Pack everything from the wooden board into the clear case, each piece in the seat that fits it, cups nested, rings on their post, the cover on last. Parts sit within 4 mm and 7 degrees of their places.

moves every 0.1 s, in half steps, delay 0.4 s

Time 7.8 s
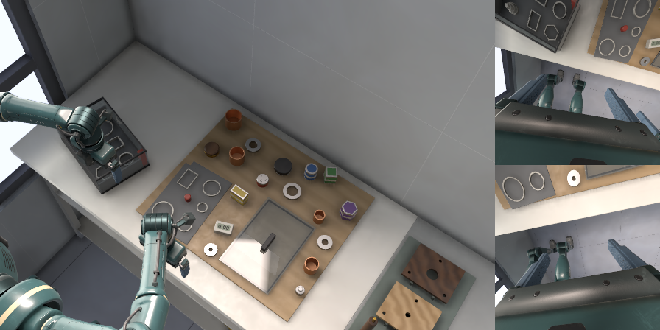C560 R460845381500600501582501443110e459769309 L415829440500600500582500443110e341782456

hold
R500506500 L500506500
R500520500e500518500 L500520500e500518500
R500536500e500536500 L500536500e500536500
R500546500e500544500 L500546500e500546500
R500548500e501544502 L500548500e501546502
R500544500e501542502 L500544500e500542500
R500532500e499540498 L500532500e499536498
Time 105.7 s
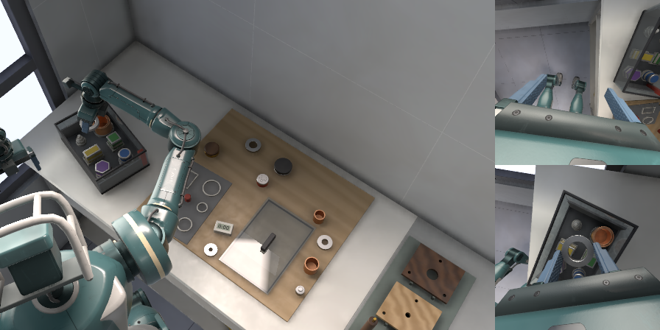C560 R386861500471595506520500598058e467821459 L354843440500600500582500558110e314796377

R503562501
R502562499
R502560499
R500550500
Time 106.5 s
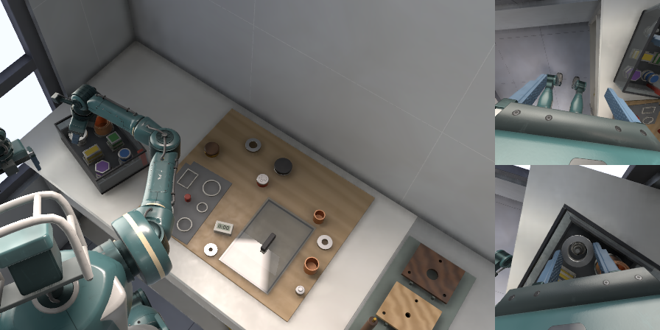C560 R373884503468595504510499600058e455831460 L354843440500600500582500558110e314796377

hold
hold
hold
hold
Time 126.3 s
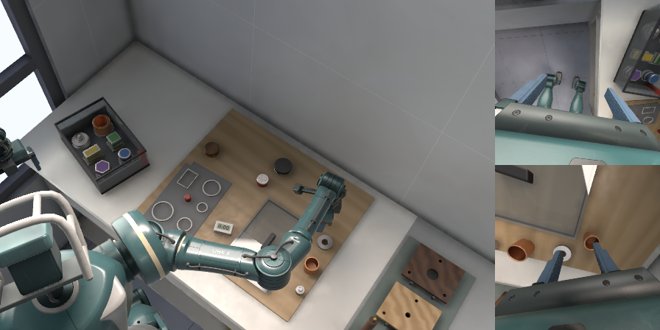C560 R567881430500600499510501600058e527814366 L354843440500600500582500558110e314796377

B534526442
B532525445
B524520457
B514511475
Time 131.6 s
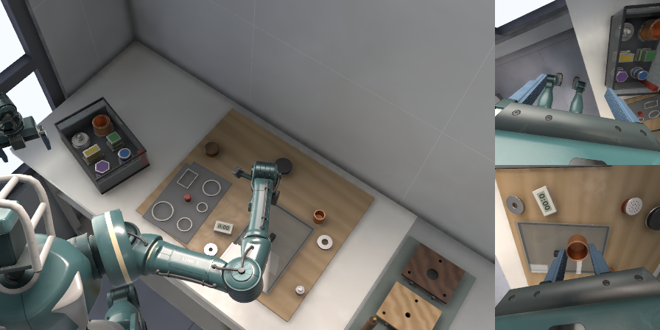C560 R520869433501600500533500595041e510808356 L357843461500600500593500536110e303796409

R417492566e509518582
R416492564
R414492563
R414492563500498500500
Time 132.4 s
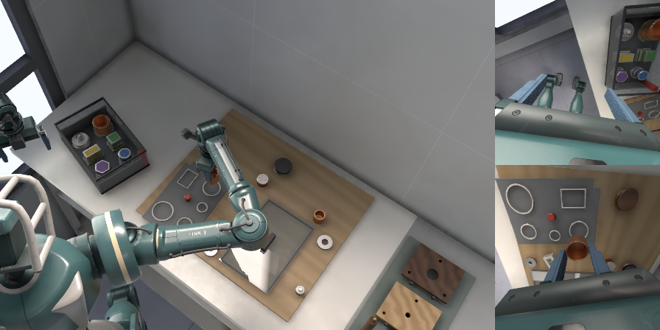C560 R483865461500600500531500595041e514812389 L357843461500600500593500536110e303796409

R412492559
R412490557
R410490558503498501500e441518583
R409492556e434510579
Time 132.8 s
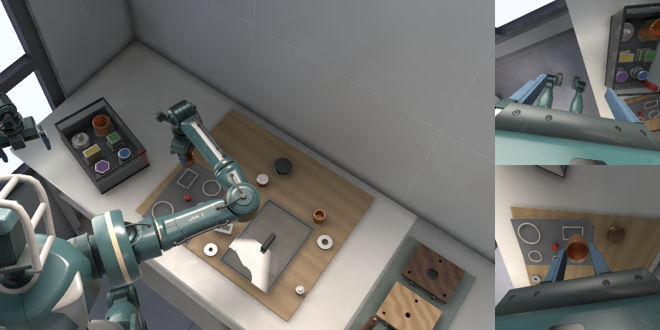C560 R464863474500600500530499595041e509818410 L357843461500600500593500536110e303796409

R409492556e428506575
R409492556
R409492556500498500500
R409492556
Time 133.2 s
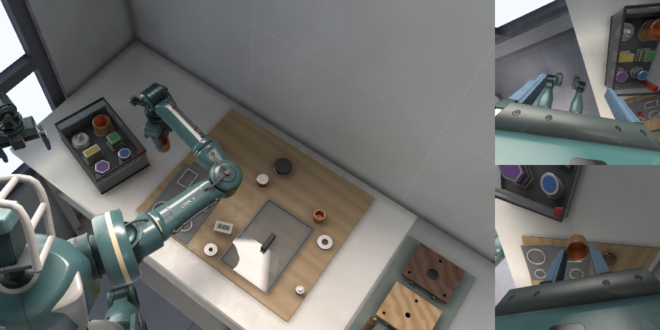C560 R444861487500600501529499596041e497823430 L357843461500600500593500536110e303796409

R411492555
R411490555
R410494553502498499500
R413504555
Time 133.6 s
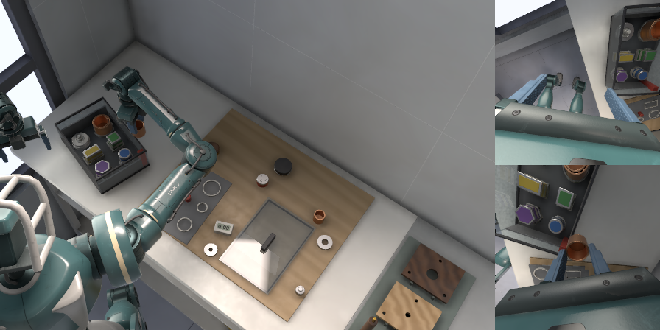C560 R424859499500600501528499596041e480824446 L357843461500600500593500536110e303796409

R419520553
R436548541
R460568526
R484566514
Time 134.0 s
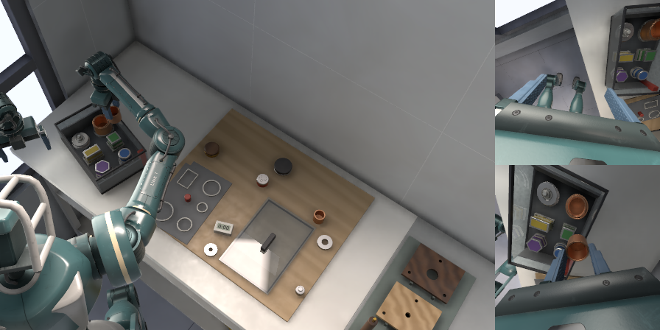C560 R404858510501600501528499596041e458823456 L357843461500600500593500536110e303796409

R496546506
R500524500501498502500
hold
hold
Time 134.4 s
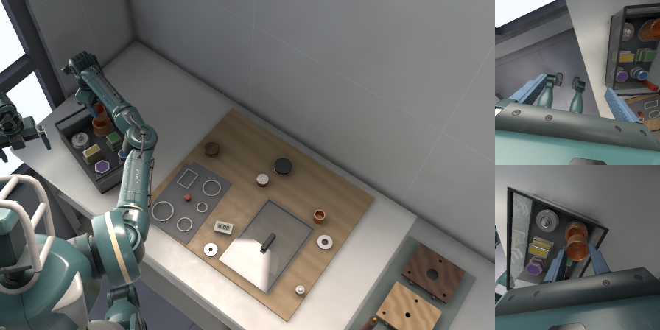C560 R391868518501600501527499596041e439824459 L357843461500600500593500536110e303796409

hold
hold
hold
hold
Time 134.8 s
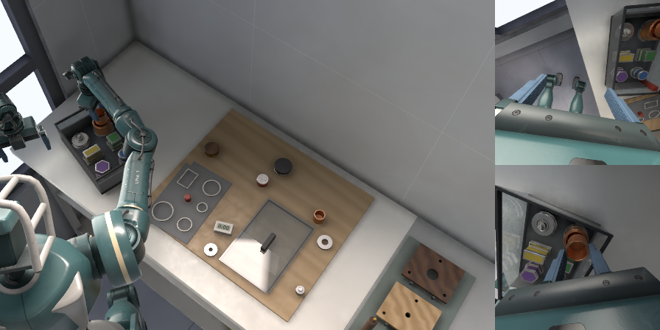C560 R391873518500600501527499596041e439827459 L357843461500600500593500536110e303796409

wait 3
R499500498e504490501
R497502497e506494498
R499504496
R500510500
R501510502
R500510500
R500512500
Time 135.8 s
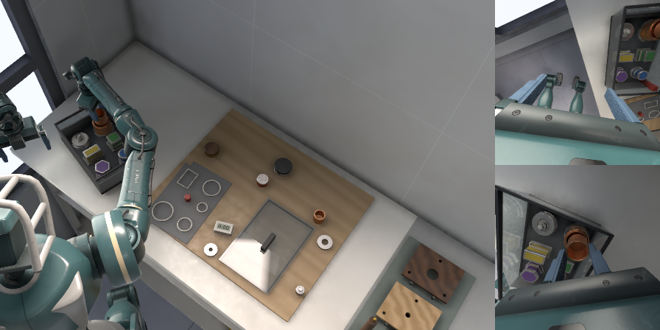C560 R391873517500600501527499596041e439826459 L357843461500600500593500536110e303796409

R500516500
R502500499
hold
R500490500
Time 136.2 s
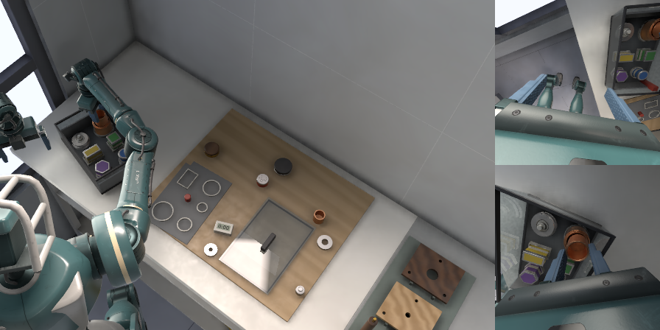C560 R391874517500600501527499596041e439827459 L357843461500600500593500536110e303796409

hold
hold
hold
R499496498
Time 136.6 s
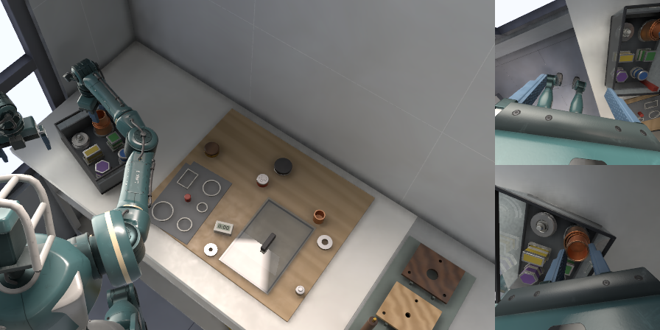C560 R391875517500600501527499596041e439827459 L357843461500600500593500536110e303796409

R500494500
hold
R500498500
hold
hold
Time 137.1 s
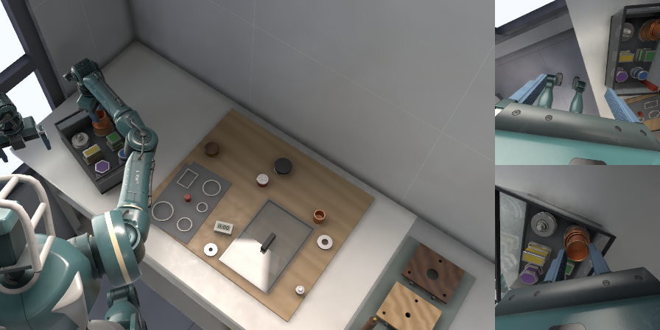C560 R391874517500600501527499596041e439827459 L357843461500600500593500536110e303796409

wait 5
R500502500
R499504498501500502500
R499508498
R499508498
R498508501
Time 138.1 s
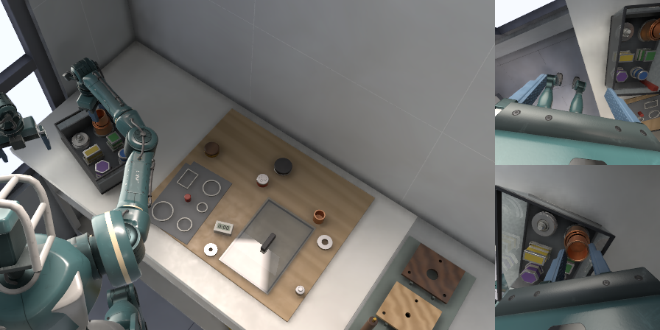C560 R391874517500600501527499596041e439827459 L357843461500600500593500536110e303796409

R498510501
R500510500
R500510500
R500510500
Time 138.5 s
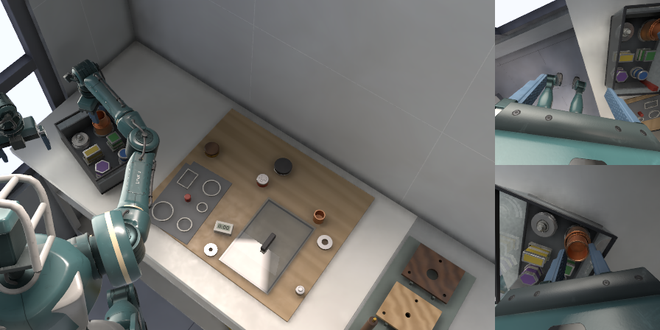C560 R391875517499600501527499596041e440828459 L357843461500600500593500536110e303796409

R500510500
R500510500
R500510500
R500510500
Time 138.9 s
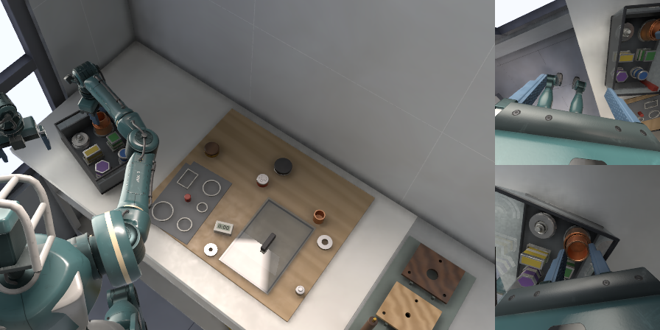C560 R390878517499600501527499596041e440829459 L357843461500600500593500536110e303796409

R500508500
R500508500
R500510500
R500510500
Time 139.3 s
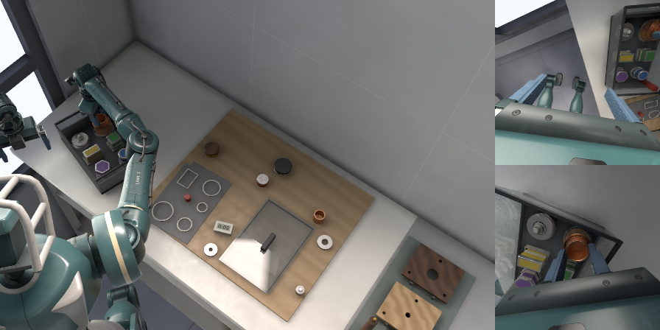C560 R390880517499600501527499596041e440830458 L357843461500600500593500536110e303796409

R500510500
R500508500
hold
hold
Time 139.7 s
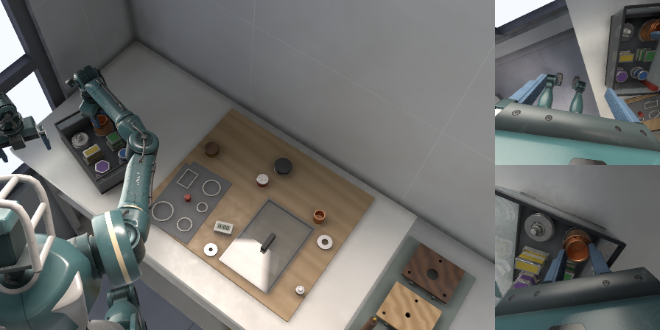C560 R390882517499600501527499596041e440831458 L357843461500600500593500536110e303796409

R500502500500500500506
hold
hold
hold
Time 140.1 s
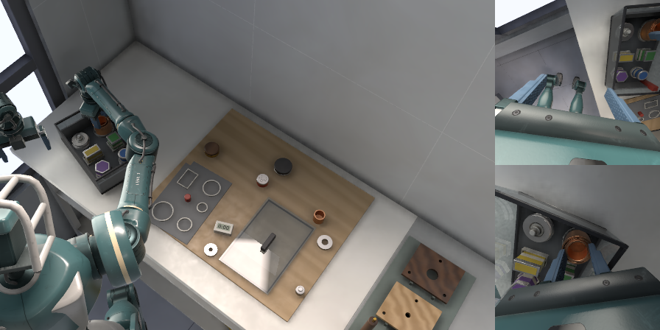C560 R390883517499600501527499596041e440831458 L357843461500600500593500536110e303796409

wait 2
R500488500
R500470500
R500442500
R509424497500500500503
R542436482500502500500
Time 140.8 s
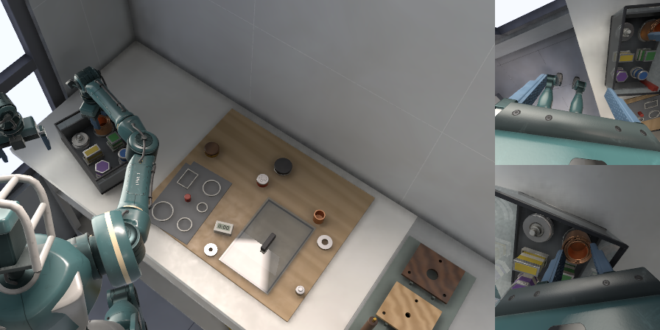C560 R390883517499600501527499596047e440831458 L357843461500600500593500536110e303796409

R576462464500504500500e599492488
R597486455498506501500
R600500452498506501500
R600506452497506499500
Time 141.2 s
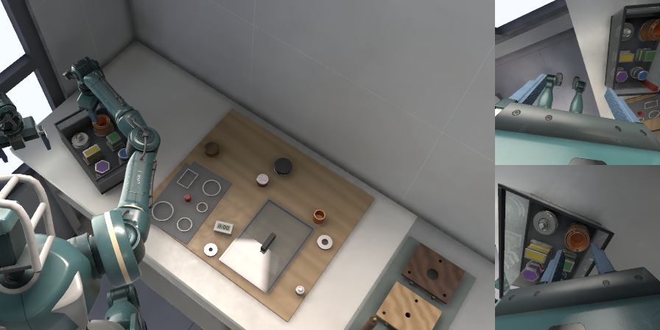C560 R392870517499600502527499596050e441827459 L357843461500600500593500536110e303796409

R602506451497506499500
R602506451500506500500
R602506451500506500500
R600506453498506501500
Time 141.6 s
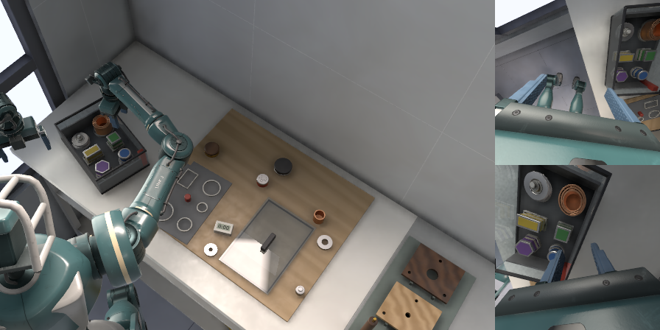C560 R410867508499600502530499595050e463827454 L357843461500600500593500536110e303796409

R600506453498506501500
R600504453
R598504452499504498500
R598504452499506498500
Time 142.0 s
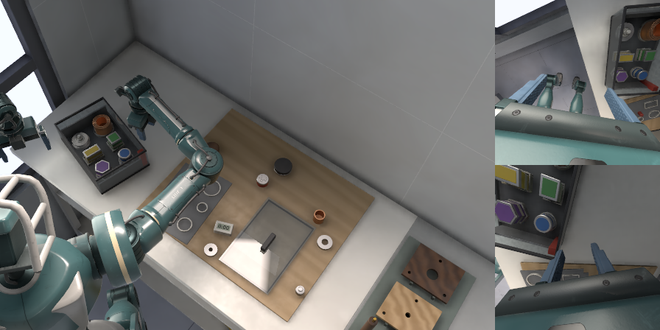C560 R435869497499600502535498594050e484828442 L357843461500600500593500536110e303796409

R599504454498506501500
R600506453498506501500
R602506453499506498500
R600504453499506498500
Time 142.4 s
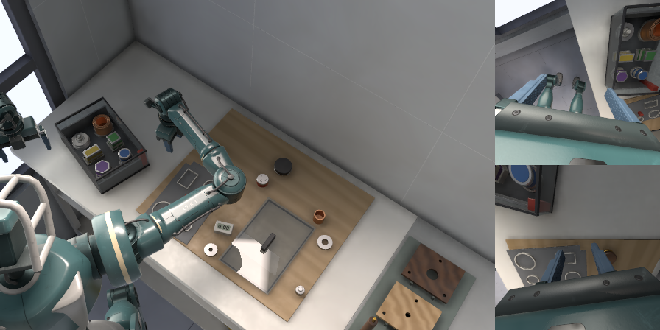C560 R457870487499600502539499592050e500824427 L357843461500600500593500536110e303796409

R598504452500506500500e521472430
R600506453500506500500e516476429
R600506453500506500500e511478437
R600504452500506500500
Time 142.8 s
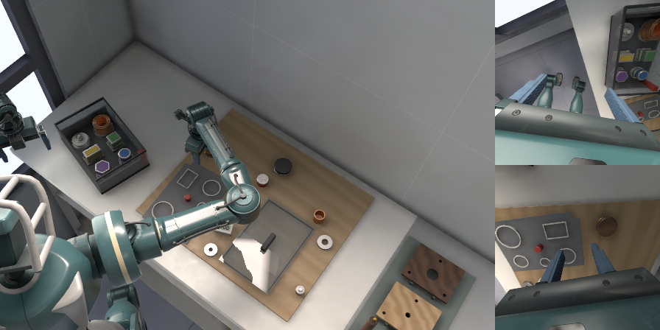C560 R479872477500600501543499590050e510817409 L357843461500600500593500536110e303796409

R600504452500506500500
R600504453499506498500
R599506454499506498500
R599506454
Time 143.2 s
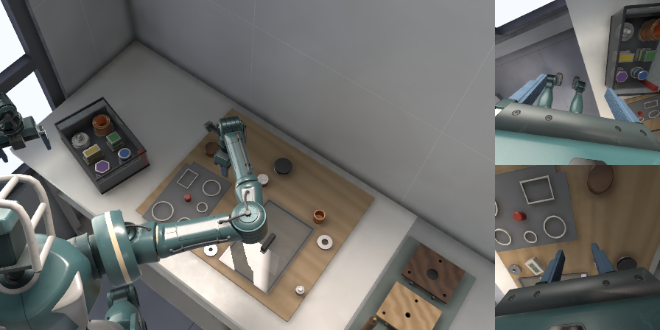C560 R498873468499600500546500589050e513811393 L357843461500600500593500536110e303796409

R602504451500506500500
R599504454500506500500
R599504454499506498500
R599506454499506498500
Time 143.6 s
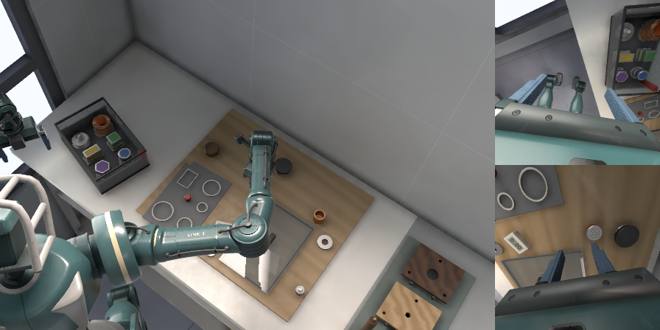C560 R523874457499600500550500586050e514807383 L357843461500600500593500536110e303796409

R600506453499506498500
R597512455499506498500
R587518458499504498500
R561524473500502500500
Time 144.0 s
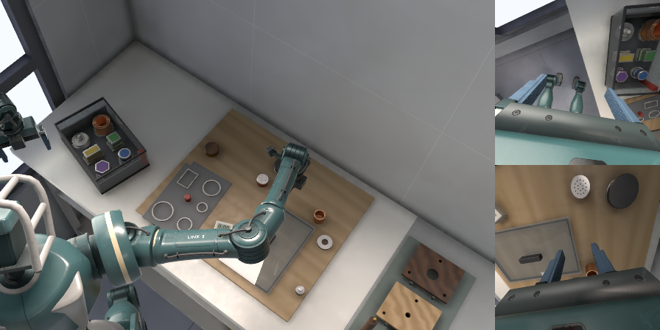C560 R542875449499600500553501585050e514807379 L357843461500600500593500536110e303796409

R535526486500502500500
R515518495499502498500
hold
hold
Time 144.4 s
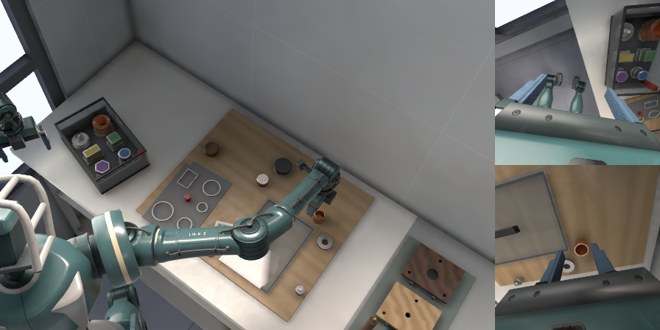C560 R565879438499600500557501582050e514810383 L357843461500600500593500536110e303796409

hold
hold
hold
hold
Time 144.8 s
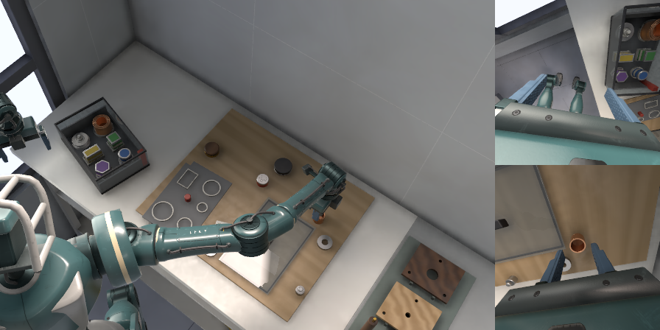C560 R568882437499600500558501582050e514813386 L357843461500600500593500536110e303796409

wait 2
R500508500
R500518500
R501522502
R501522502
R500520500
R500516500
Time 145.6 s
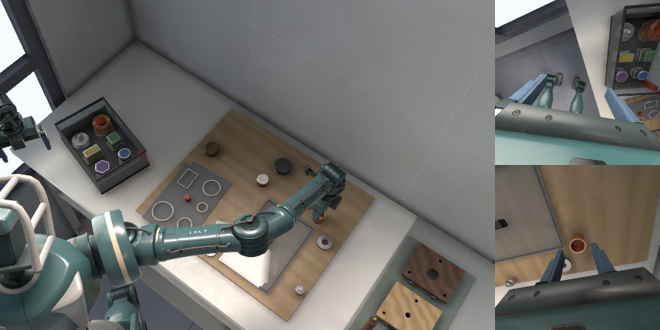C560 R568883437499600499558501582050e514813386 L357843461500600500593500536110e303796409

R500510500
hold
R500500500
R500498500500500500480
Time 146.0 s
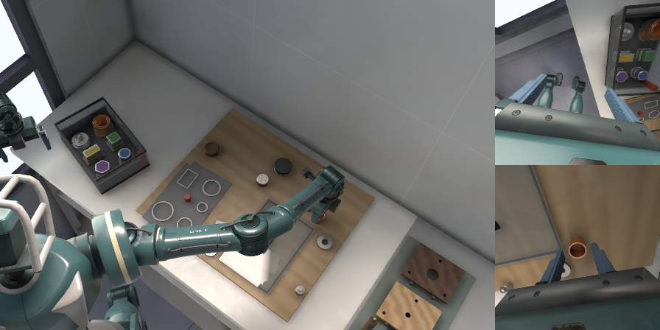C560 R568887438499600499558501582050e514815387 L357843461500600500593500536110e303796409

hold
R500500500
hold
hold
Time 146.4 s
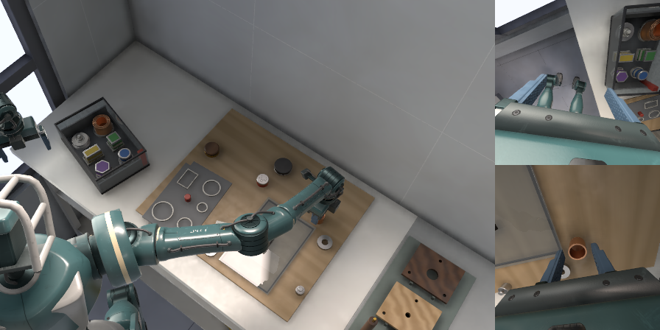C560 R568888438499600500558501582050e514815387 L357843461500600500593500536110e303796409

hold
R498482501
R493464504
R467454515
R434452531
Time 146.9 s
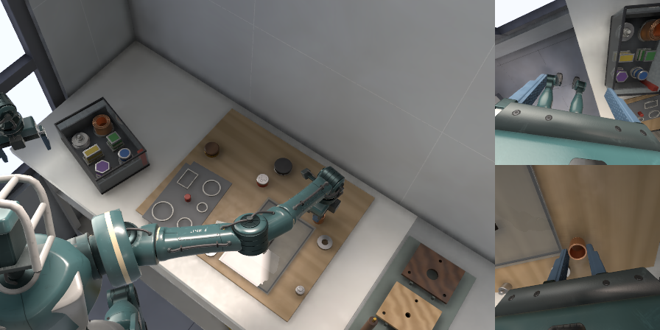C560 R568888438499600499558501582033e514815387 L357843461500600500593500536110e303796409

R414464540
R405478545
R401488546
R400490547
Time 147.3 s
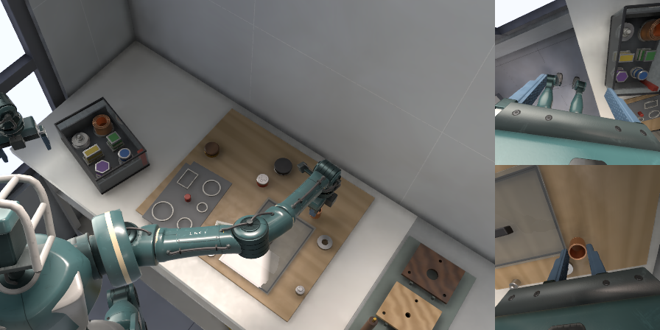C560 R562880440499600499558501582033e514812384 L357843461500600500593500536110e303796409

R400490547e501502508
R400490547
R400490548
R400490548
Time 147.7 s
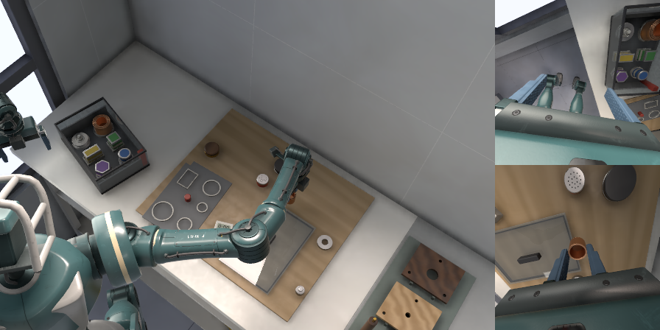C560 R541876449500600499558500582033e514807380 L357843461500600500593500536110e303796409

R402490548
R401490546
R400488547
R401488546
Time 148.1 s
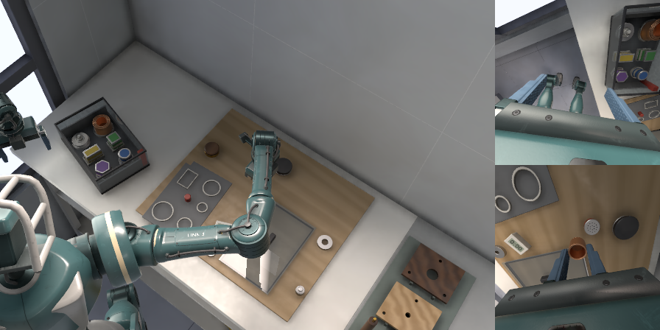C560 R519873459501600500558500582033e514807383 L357843461500600500593500536110e303796409

R400490548
R400490548
R400490547
R401488546
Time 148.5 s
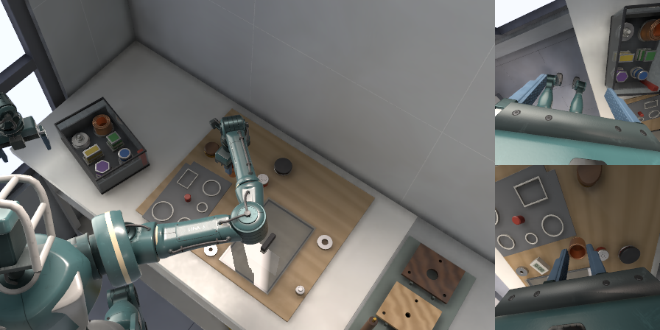C560 R498870468501600500558500582033e513810392 L357843461500600500593500536110e303796409

R400488548
R398490549
R400490547e451524580
R401488546
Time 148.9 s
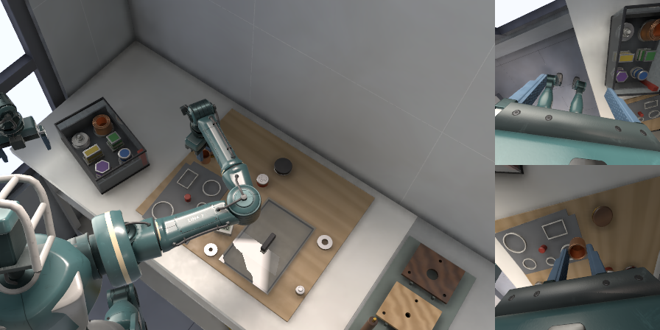C560 R476868478501600500558499582033e510816408 L357843461500600500593500536110e303796409

R402488548
R400490548
R398490549
R401490546
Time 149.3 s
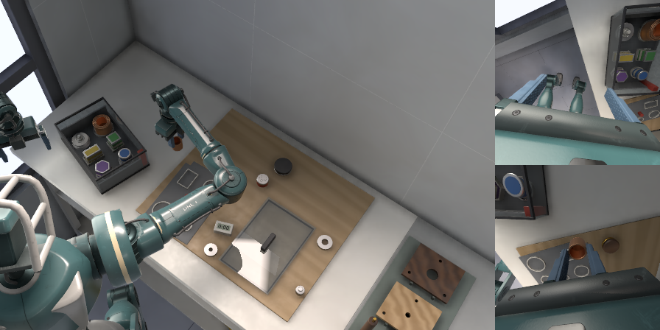C560 R457865487500600501558499581033e500824426 L357843461500600500593500536110e303796409

R401490544
R401488546
R400488548
R400492547e400480536
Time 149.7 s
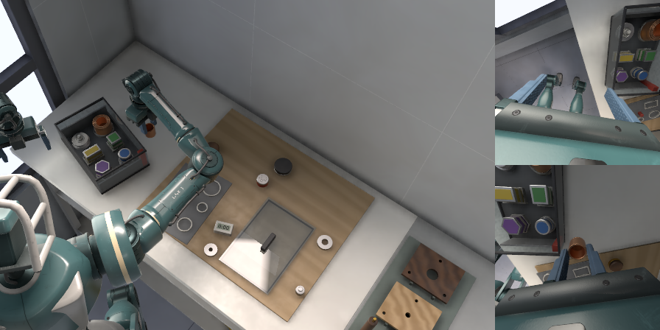C560 R432862499501600501558499581033e484827443 L357843461500600500593500536110e303796409

R400502547
R406514546
R429544534
R456568521
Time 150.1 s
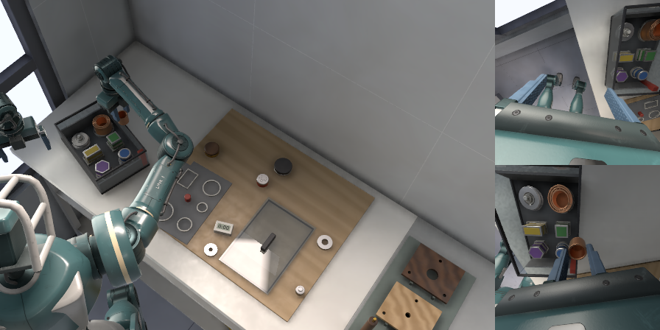C560 R410859509501600501558499581033e463826454 L357843461500600500593500536110e303796409

R483566512
R496548506
R500524500
hold
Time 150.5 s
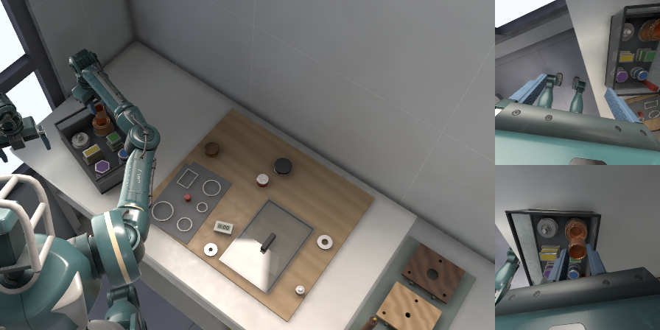C560 R392865516501600501558499581033e441824459 L357843461500600500593500536110e303796409

hold
R500500500
hold
hold
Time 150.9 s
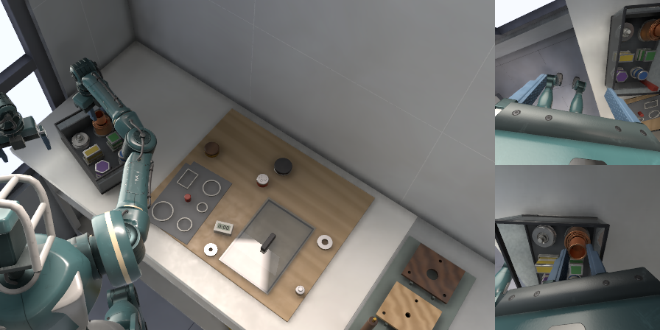C560 R390874517500600501558499581033e438828459 L357843461500600500593500536110e303796409

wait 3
R500502500
R500504500
R500508500
R500510500
R500510500
R500510500
R500510500
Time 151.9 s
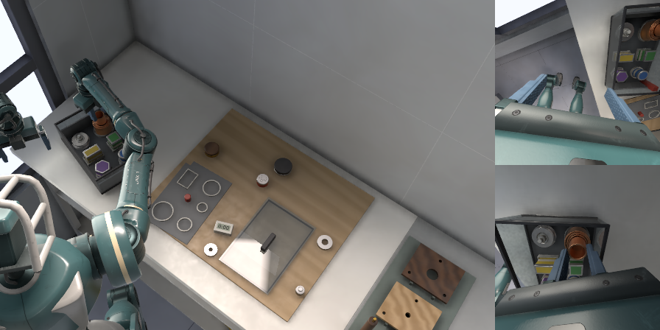C560 R390875517500600501558499581033e438829459 L357843461500600500593500536110e303796409

R500510500
R500510500
R500512500
R500512500
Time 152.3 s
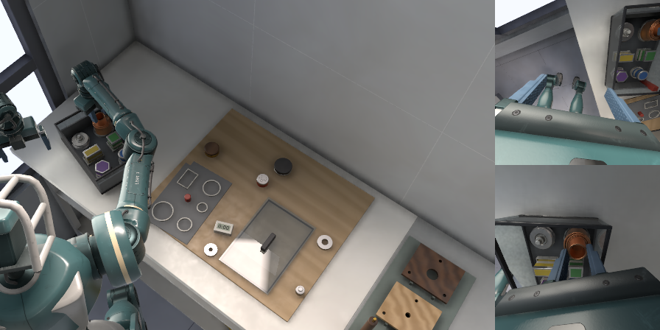C560 R390877517500600501558499581033e438830458 L357843461500600500593500536110e303796409

R499510498
R499510498
R500510500
R501510502
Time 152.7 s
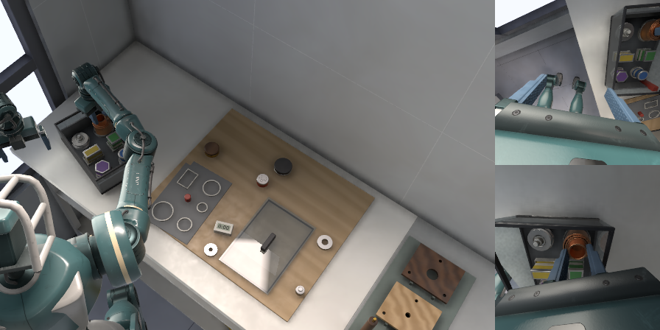C560 R390879517500600501558499581033e438831458 L357843461500600500593500536110e303796409

R500510500
R500508500
R500504500
hold
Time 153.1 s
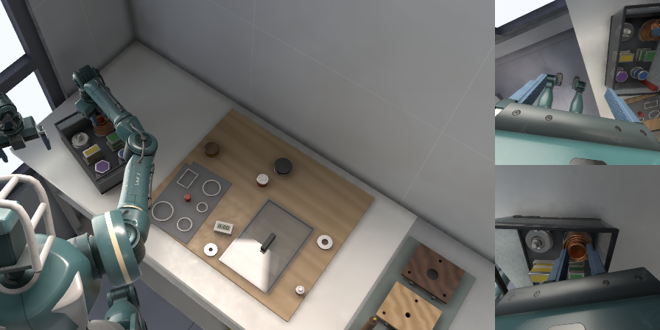C560 R390882517500600501558499581033e438832458 L357843461500600500593500536110e303796409

hold
R500502500500500500506
hold
hold
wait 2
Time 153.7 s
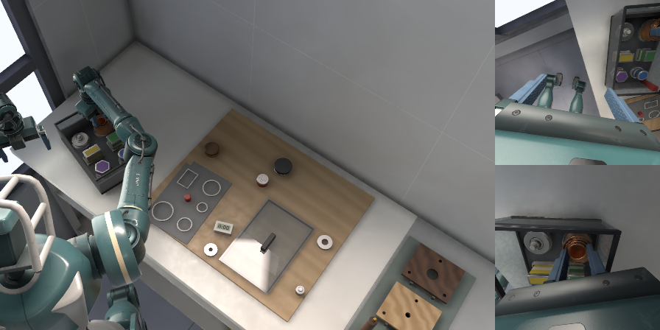C560 R390883517500600501558499581033e438833458 L357843461500600500593500536110e303796409

hold
R500488500
R500472500
R504446499
R514430491500500500523e526466502
R541434478
